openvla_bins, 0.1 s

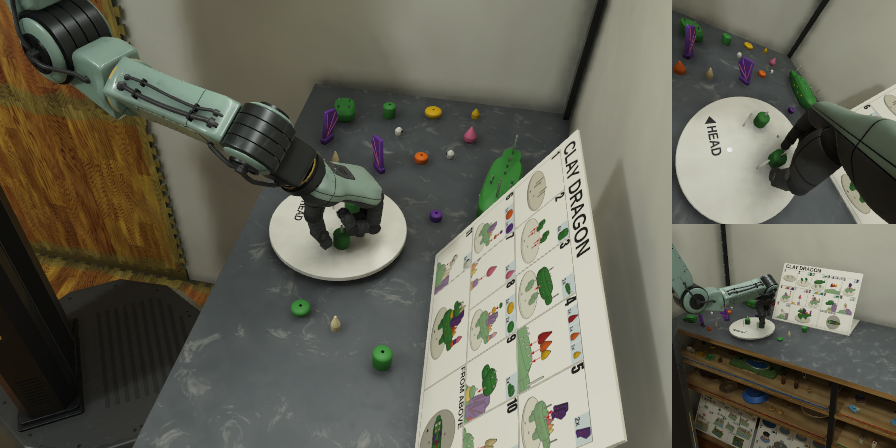R 11 14 943, 0 72 69, 90 -31 32, 21, tips 20 28 148, 20 85 150, 8 52 89, -13 48 79. Base. Camera 715, -1 -72 -69

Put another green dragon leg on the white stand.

130 129 119 126 128 128 47 128 128 128 128 128 128 128 128 128 128 128 128 128 128 128
